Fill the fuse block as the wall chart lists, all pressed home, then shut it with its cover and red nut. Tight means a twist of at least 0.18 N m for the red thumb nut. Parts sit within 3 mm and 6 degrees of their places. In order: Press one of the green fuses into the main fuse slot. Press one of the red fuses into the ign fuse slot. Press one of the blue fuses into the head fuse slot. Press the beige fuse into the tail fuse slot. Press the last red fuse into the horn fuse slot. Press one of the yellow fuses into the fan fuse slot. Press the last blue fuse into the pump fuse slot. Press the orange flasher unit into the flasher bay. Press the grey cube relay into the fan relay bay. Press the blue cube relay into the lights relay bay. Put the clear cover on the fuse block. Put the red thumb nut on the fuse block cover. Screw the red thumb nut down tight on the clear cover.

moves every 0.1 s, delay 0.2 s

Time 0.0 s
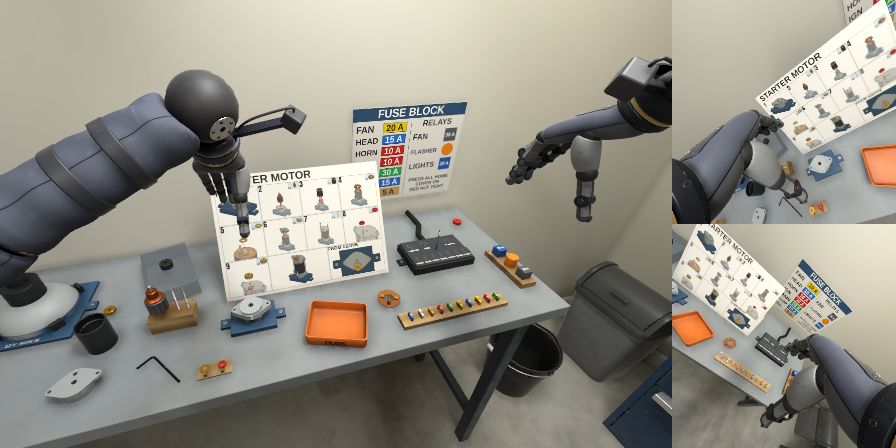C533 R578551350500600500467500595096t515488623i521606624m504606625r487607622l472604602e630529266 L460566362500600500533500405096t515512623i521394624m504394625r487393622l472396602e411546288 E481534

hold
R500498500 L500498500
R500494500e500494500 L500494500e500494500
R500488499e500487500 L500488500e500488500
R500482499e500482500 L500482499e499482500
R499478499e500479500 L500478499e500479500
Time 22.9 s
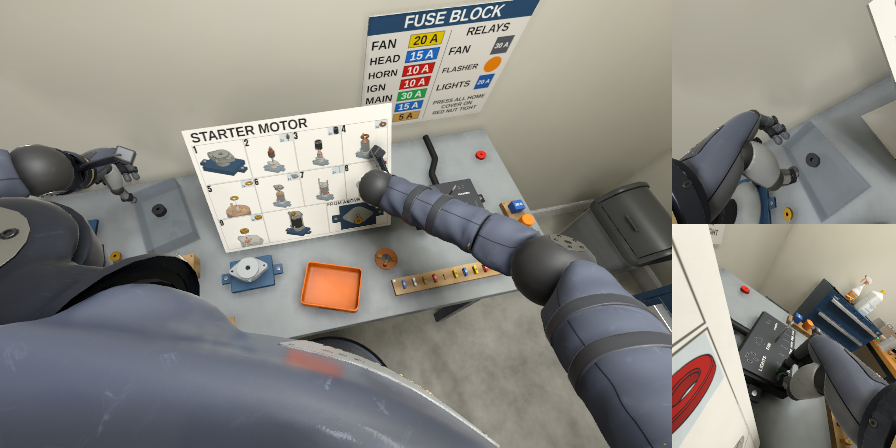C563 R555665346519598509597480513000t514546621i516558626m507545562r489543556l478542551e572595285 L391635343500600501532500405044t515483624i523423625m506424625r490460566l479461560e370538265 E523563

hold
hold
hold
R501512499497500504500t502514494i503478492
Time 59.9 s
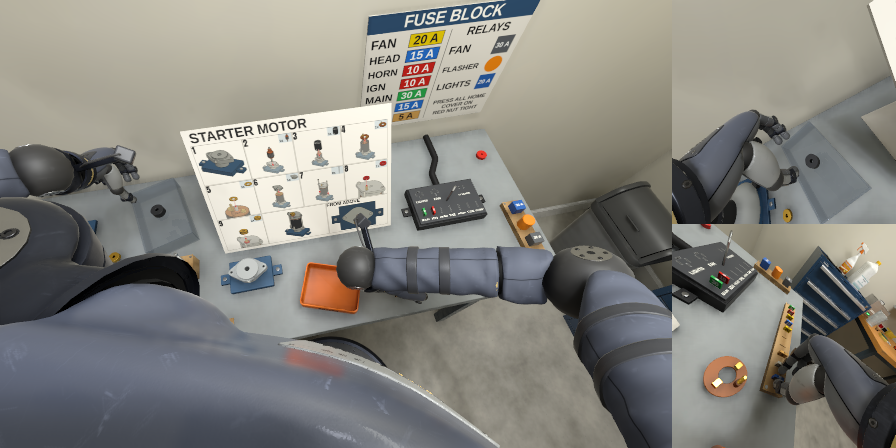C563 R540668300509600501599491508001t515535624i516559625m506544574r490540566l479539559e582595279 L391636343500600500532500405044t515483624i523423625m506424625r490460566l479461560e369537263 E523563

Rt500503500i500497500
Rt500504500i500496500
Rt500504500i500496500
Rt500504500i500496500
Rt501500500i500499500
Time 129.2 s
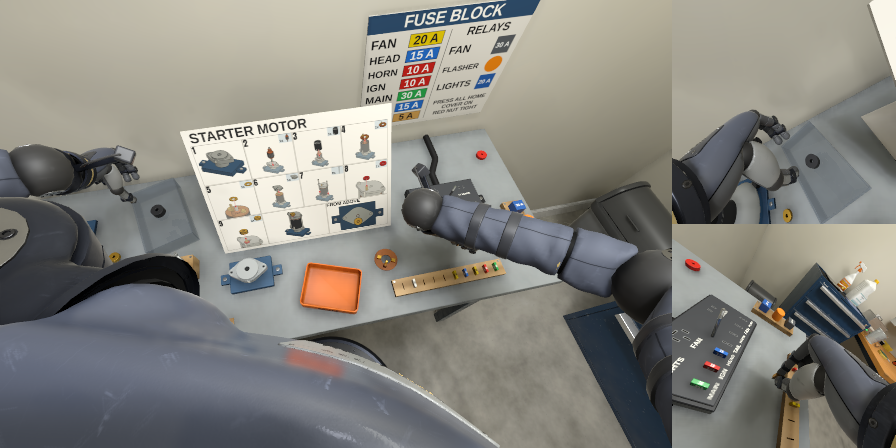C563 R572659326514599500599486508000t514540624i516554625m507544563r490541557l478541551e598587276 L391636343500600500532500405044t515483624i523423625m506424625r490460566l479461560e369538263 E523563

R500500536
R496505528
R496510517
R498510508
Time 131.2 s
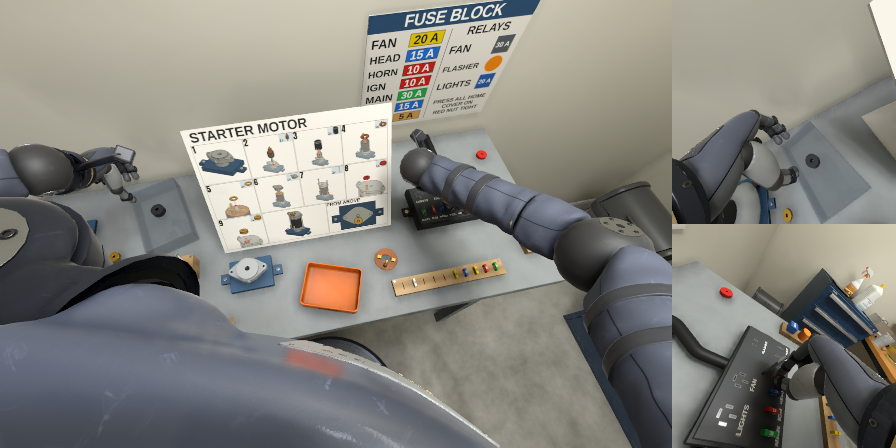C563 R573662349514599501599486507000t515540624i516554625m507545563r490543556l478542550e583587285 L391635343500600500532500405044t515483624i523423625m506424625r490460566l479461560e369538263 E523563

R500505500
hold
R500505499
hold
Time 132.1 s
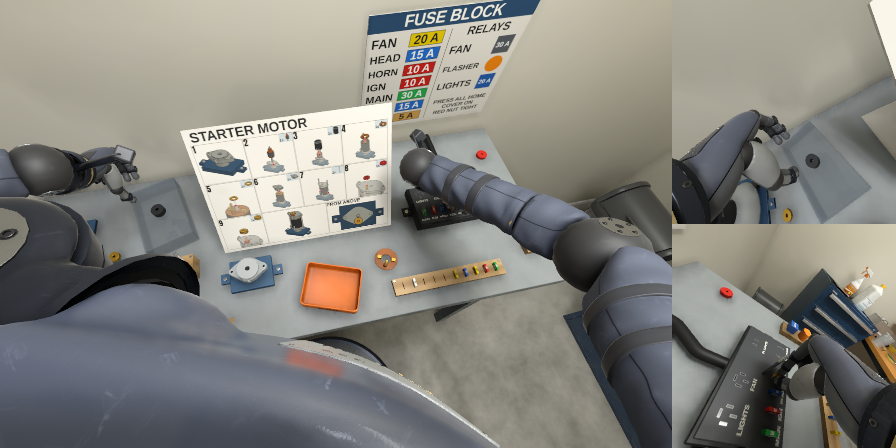C563 R573662349514599501599486506000t515541624i516554625m507545563r490543556l478542550e582587286 L391635343500600500532500405044t515483624i523423625m506424625r490460566l479461560e369538263 E523563

R499508498500500499500
R499509498
R499510498499500499500
R499511498
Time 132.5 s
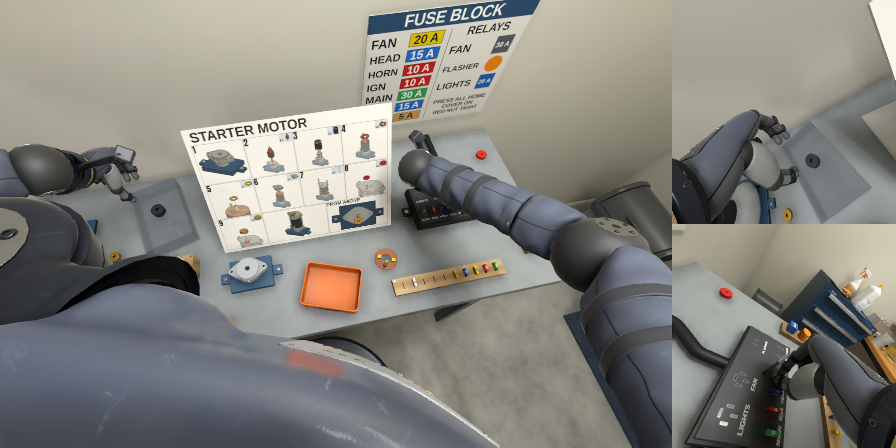C563 R573663349515599502599485506000t515541624i516554625m507545563r490543556l478542550e582587286 L391635343500600500532500405044t515483624i523423625m506424625r490460566l479461560e369538263 E523563

hold
Rt505535481
hold
hold
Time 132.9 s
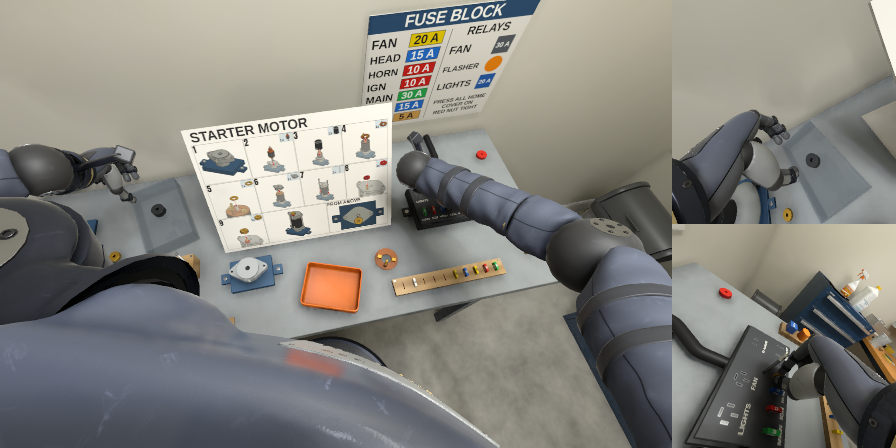C563 R573663349517599502598483506000t515541624i516554625m507545563r490543556l478542550e581587286 L391635343500600500532500405044t515483624i523423625m506424625r490460566l479461560e370538264 E523563

R500510499499500500500
R500511499
R500511498500499500500
R500512498500499500500
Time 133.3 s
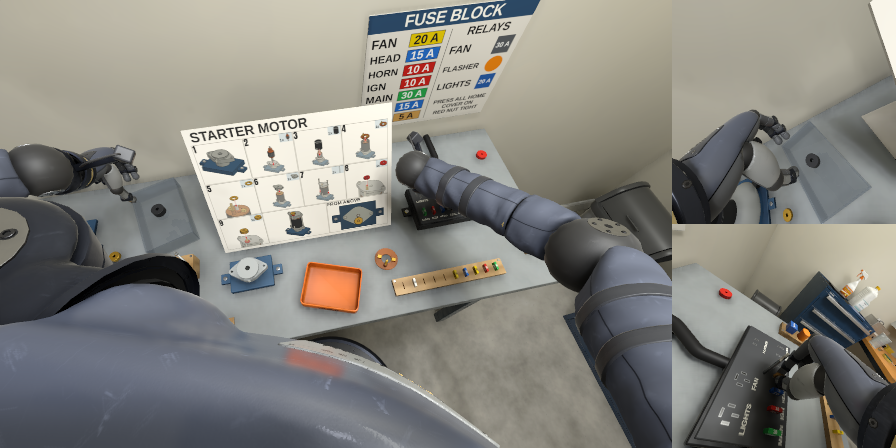C563 R573663350518598502598482506000t514542624i516554625m507545563r490543556l478542550e580588286 L391635343500600500532500405044t515483624i523423625m506424625r490460566l479461560e370538264 E523563

R500513498499500499500
R500514498
hold
hold
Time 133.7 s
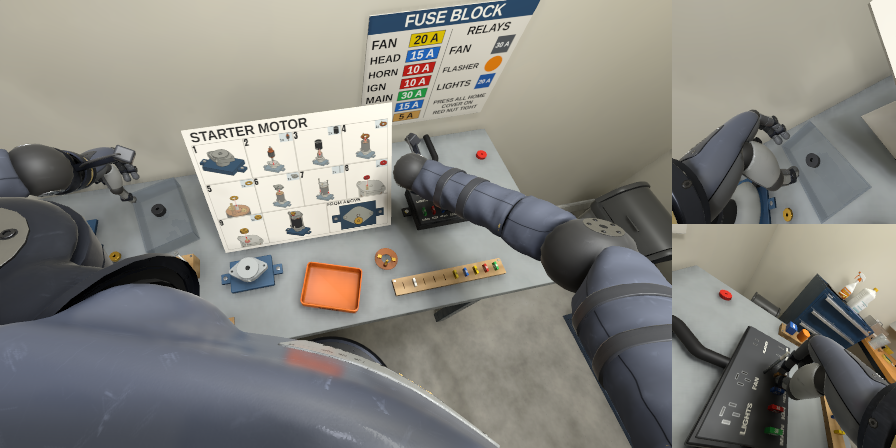C563 R573663350520598503598480506000t514542623i516555626m507545563r490543556l478542550e580588287 L391635343500600500532500405044t515483624i523423625m506424625r490460566l479461560e370538264 E523563

hold
R501513498498500503500
R502512498498500504500
R502512498498499505500
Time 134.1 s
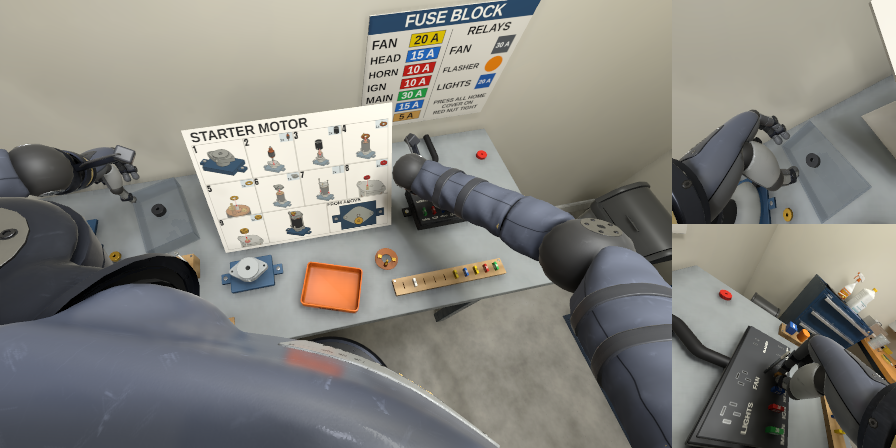C563 R573664350520598503598480506000t514543623i516555626m507545563r490543556l478542550e579588287 L391635343500600500532500405044t515483624i523423625m506424625r490460566l479461560e370538264 E523563

R502513498498499505500
hold
R502514497
hold
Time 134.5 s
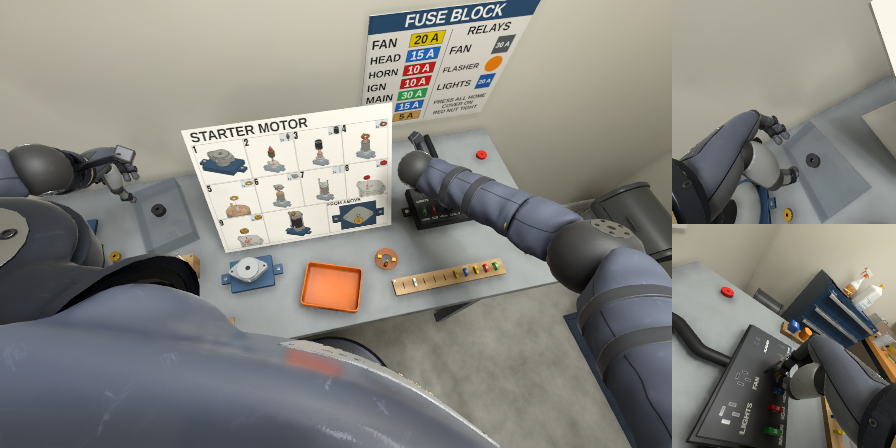C563 R573664350515599502599485506000t514543623i516555626m507545563r490543556l478542550e581588286 L391635343500600500532500405044t515483624i523423625m506424625r490460566l479461560e370538264 E523563

R501514498
hold
hold
hold
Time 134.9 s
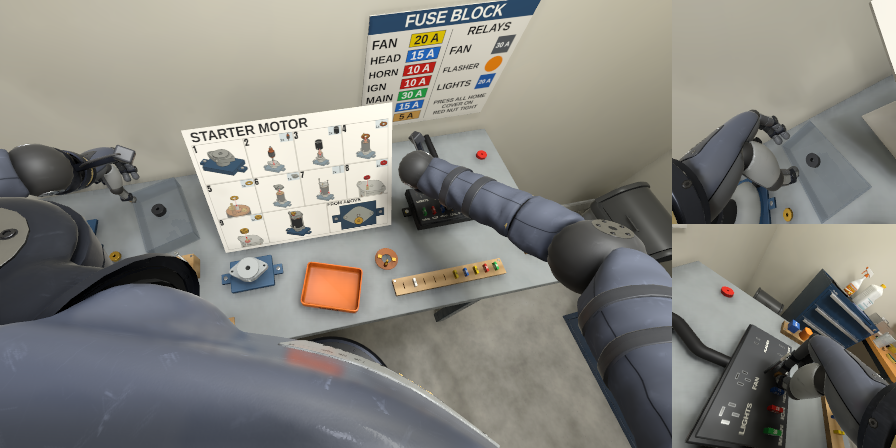C563 R574664350515599502599485507000t513543623i516555626m507545563r490543556l478542550e582588286 L391635343500600500532500405044t515483624i523423625m506424625r490460566l479461560e370538264 E523563

R500515497499500500500
R500516497
R500516498499500500500
R501515498
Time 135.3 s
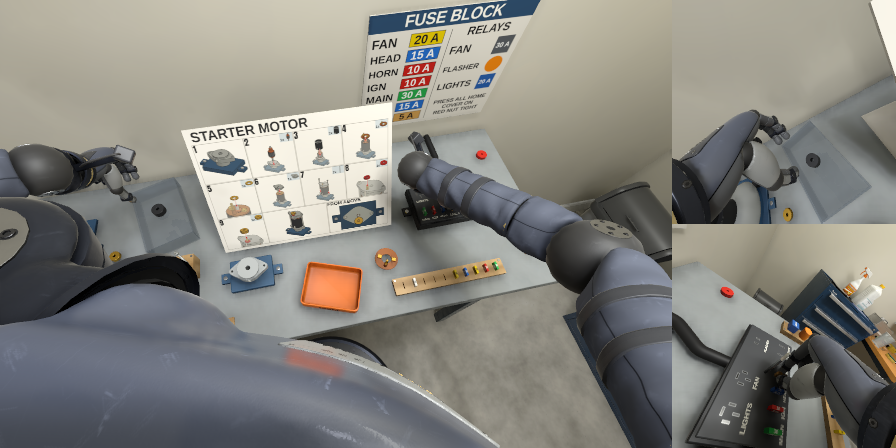C563 R573664350516599502599484506000t513544623i516556626m507545563r490543556l478542550e581588286 L391635343500600500532500405044t515483624i523423625m506424625r490460566l479461560e370538264 E523563

hold
hold
R502511498t503517493i504479492e499500500
R502507499498500502500t500499500i500499500
R502504500t500499500i500501500
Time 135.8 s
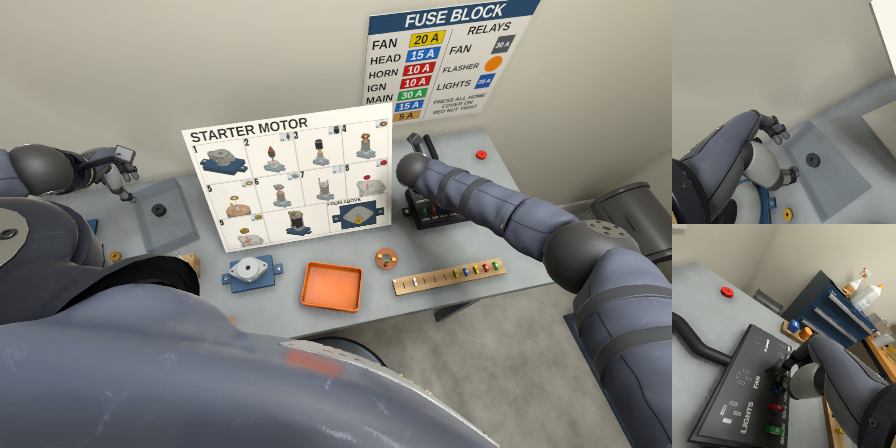C563 R573664350516599503598484506000t513545623i516557626m507545563r490543556l478542550e581588286 L391635343500600500532500405044t515483624i523423625m506424625r490460566l479461560e370538264 E523563

R502502500t500497500i500502499
R502500500t500496500i500502499
R502499500
R501493499
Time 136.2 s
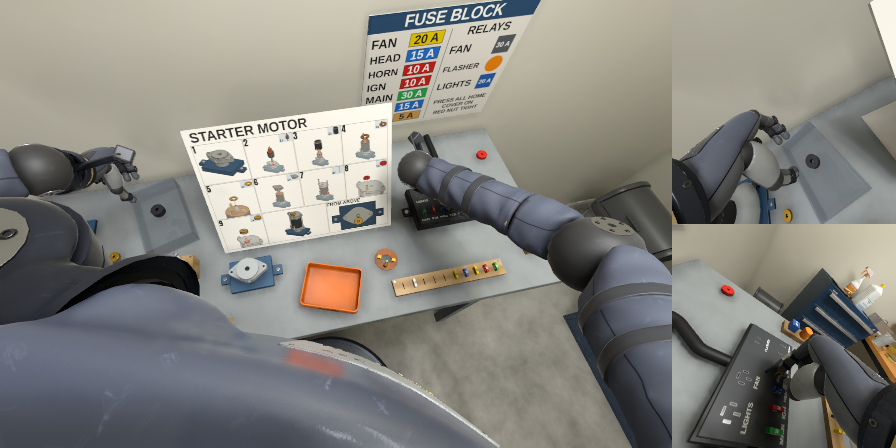C563 R573664349515599501599485506000t513543622i516559626m507545563r490543556l478542550e581587286 L391635343500600500532500405044t515483624i523423625m506424625r490460566l479461560e369538263 E523563

R502487495
R506488478m500500501
R510493461t501497501i500499500m500501503r500499502l500499501
R515499453t502496502m500499507r500498506l501498505e540500476
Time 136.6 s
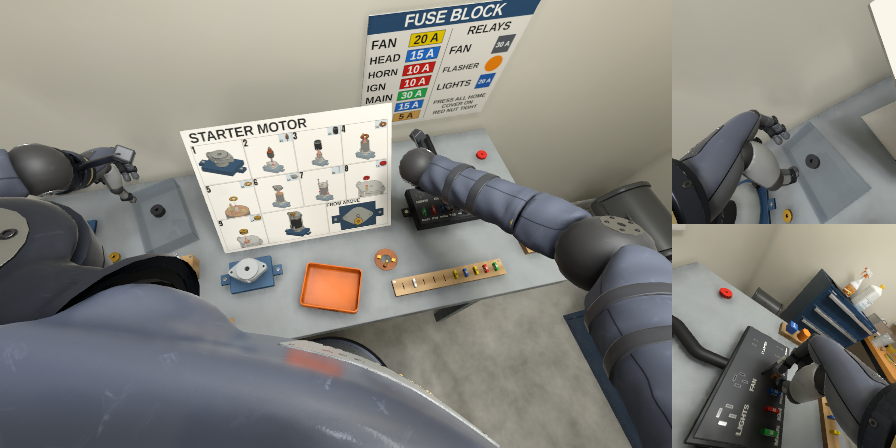C563 R573661348515599501599485506000t513540623i516561626m507545563r490543556l478542550e584586285 L391635343500600500532500405044t515483624i523423625m506424625r490460566l479461560e369538263 E523563

R519503453500499501500i500498500m500499504r500498504l500499504e538499474
R521505454t501498501m499499506r500498506l501499506e535500472
R521506455t501499500m499499504r500499505e531501471
R520509458499500500500m500499504l501499504e526501472
